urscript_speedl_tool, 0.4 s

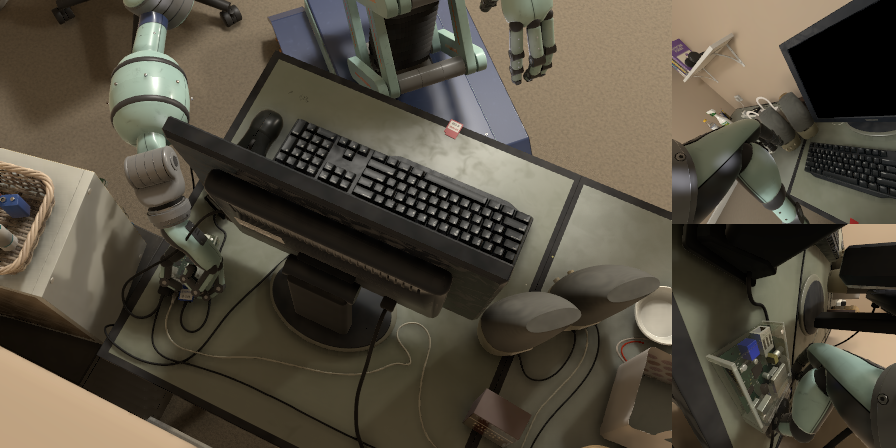R -259 1221 338, -35 63 -69, 93 20 -29, 9, tips 16 30 106, 18 63 108, 7 45 62, -10 43 55. L 209 909 604, 0 100 0, -33 0 94, 96, tips 15 12 123, 21 -106 124, 4 -106 125, -13 -107 122. Camera 1240, -2 94 35, 100 2 0

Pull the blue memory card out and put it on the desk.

speedl(in_tool([-0.005, 0.000, 0.002, 0.01, -0.37, 0.08]), a=5) # right
rq_move(255) # right
set_thumb([0.000, 0.000, 0.000]) # right
set_index([0.000, 0.000, 0.000]) # right
set_middle([0.000, 0.000, 0.000]) # right
set_ring([0.000, 0.000, 0.000]) # right
speedl(in_tool([0.000, 0.000, 0.000, 0.00, 0.00, 0.00]), a=5) # left
rq_move(0) # left
set_thumb([0.000, 0.000, 0.000]) # left
set_index([0.000, 0.000, 0.000]) # left
set_middle([0.000, 0.000, 0.000]) # left
set_ring([0.000, 0.000, 0.000]) # left
